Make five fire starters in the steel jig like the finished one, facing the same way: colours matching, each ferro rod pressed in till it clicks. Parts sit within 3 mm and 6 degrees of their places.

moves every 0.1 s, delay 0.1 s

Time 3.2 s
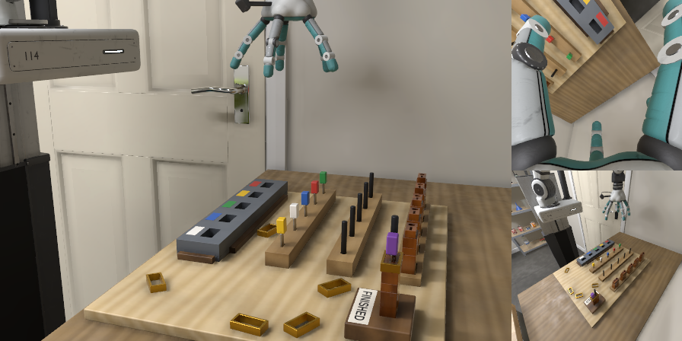C514 R516517517500600500545500589158t500410647i604466636m553573647r447573647l396466636e438393493

Ri508497494l492497494
hold
R503501497500502500500t500503500m498497500r502497500
R512506492500505500500t500507500m496494500r504494500
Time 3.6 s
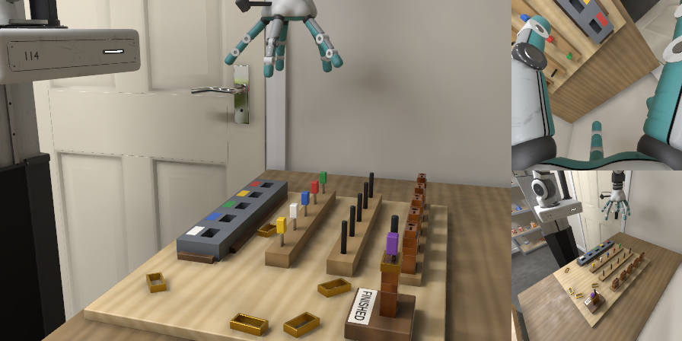C514 R516517517500600500546500589158t500410647i612464630m553573647r447573647l388464630e438393493

R520511488500509500500t500510500m494492500r506492500
R525514486500513500500t500510500m494492500r506492500
R528515484500516499500t500509500m494492500r506492500
R528515484500518499500t500507500m494492500r506492500
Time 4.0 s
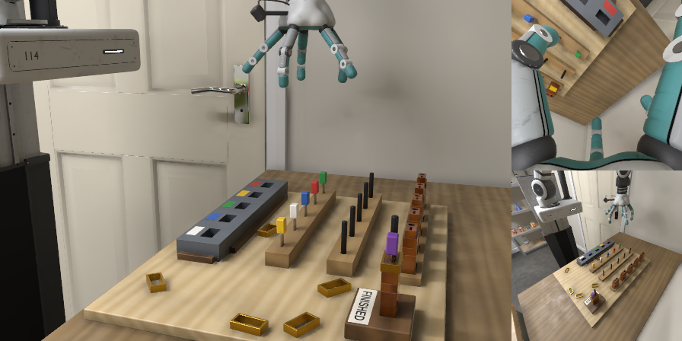C514 R524521513499600500556501583143t500421647i612463629m547564647r453564647l388463629e445398493

R528514484500519499500t500505500m494491500r506491500
R528514485500520499500t500505500m494491500r506491500
R528515485500522499500t500506500m494491500r506491500
R527515484500523500500t500507500m493491500r507491500
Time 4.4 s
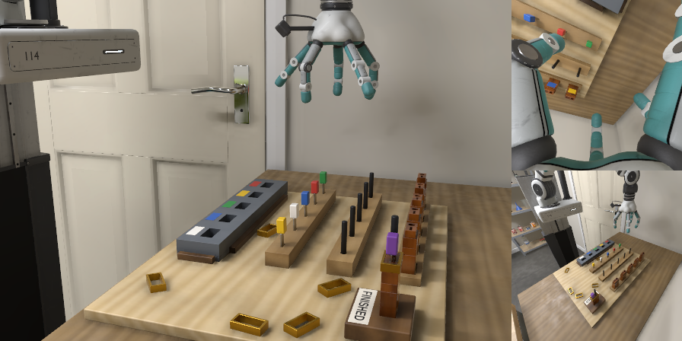C514 R537528506500600500577500564120t500429647i612463629m539554647r461554647l388463629e456405492

R527515484500523500500t500508500m493491500r507491500
R527515485500523499500t500508500m493491500r507491500
R528515485500523499500t500508500m493491500r507491500
R528515485500522499500t500508500m493491500r507491500
